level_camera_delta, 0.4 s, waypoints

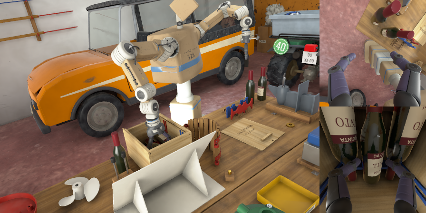R -82 655 915, 10 99 -4, 84 -7 53, 61, tips 0 -38 146, 0 40 146. L 561 439 1598, -4 98 -21, -35 -21 -91, 86, tips 0 52 146, 0 -51 147. Base. Camera 730, -6 42 91, 99 14 0

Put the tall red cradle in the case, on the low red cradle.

R499423500501500500501t500496500i500502500 L501500500499500500501t500500500i500499500 B501501500
